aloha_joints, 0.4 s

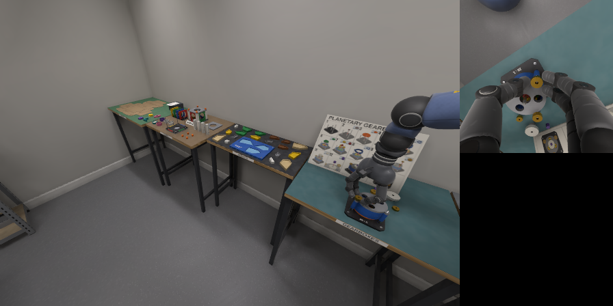R joints -1 115 -11 123 -66 14 117, 491 -622 95, -1 1 -100, 99 11 -1, 21, tips 0 -23 177, 15 20 178, -15 21 178. Torso joints 579. Base. Camera 141 -24 614, 82 -15 -56, -18 -98 -1
[-0.016, 2.003, -0.200, 2.144, -1.158, 0.250, 2.049, 0.14, 0.000, -0.023, 0.177, 0.015, 0.020, 0.178, -0.015, 0.021, 0.178, 0.579, 0.000, 0.000, 0.000]

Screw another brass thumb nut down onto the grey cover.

[-0.040, 2.055, -0.225, 2.146, -1.088, 0.264, 1.267, 0.15, 0.000, -0.023, 0.177, 0.015, 0.022, 0.178, -0.015, 0.022, 0.178, 0.580, 0.000, 0.000, 0.000]
